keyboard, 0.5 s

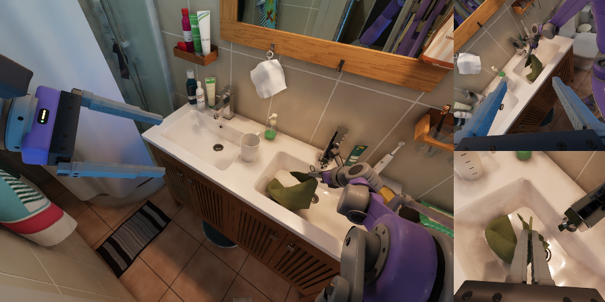R 348 642 450, -16 77 61, 97 0 25, 5. L -112 217 208, 74 59 33, 16 33 -93, 80. Camera 1580, 0 75 67, 100 0 0

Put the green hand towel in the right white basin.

R> d32 f94 s23 k6 l2 x5
